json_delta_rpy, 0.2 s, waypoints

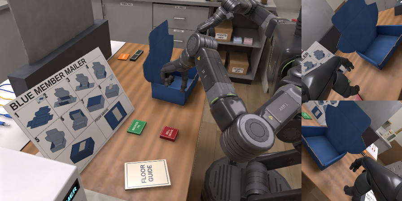R 398 -216 158, 0 0 -100, 97 24 0, 52, tips 15 13 124, 23 80 125, 6 80 125, -10 41 66, -22 39 59. L 444 211 156, -1 0 -100, -90 44 1, 52, tips 15 -13 124, 24 -80 125, 7 -80 125, -10 -40 66, -21 -39 60. Base. Camera 299 948 637, 25 -77 -59, -95 -31 0

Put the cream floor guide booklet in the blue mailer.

{"right": {"position": {"x": 0.0, "y": -0.1, "z": -0.3}, "index": {"index_x": 0.0, "index_y": -0.6, "index_z": 0.0}, "middle": {"middle_x": -0.1, "middle_y": -1.6, "middle_z": 0.5}, "ring": {"ring_x": 0.0, "ring_y": 0.1, "ring_z": -0.7}, "little": {"little_x": 0.2, "little_y": 0.0, "little_z": 0.0}}, "left": {"position": {"x": 2.1, "y": 68.1, "z": -18.5}, "rotation": {"roll": -1.2, "pitch": -1.3, "yaw": -8.9}, "grip": 0.89, "thumb": {"thumb_x": 0.5, "thumb_y": 17.6, "thumb_z": 0.6}, "index": {"index_x": 0.0, "index_y": -19.1, "index_z": 0.1}, "middle": {"middle_x": 0.0, "middle_y": -19.8, "middle_z": 0.1}, "ring": {"ring_x": -0.1, "ring_y": 0.1, "ring_z": -0.2}, "little": {"little_x": 0.5, "little_y": 0.5, "little_z": -0.5}}, "base": {"forward": 0.1, "left": -0.2, "turn_left": -0.1}}
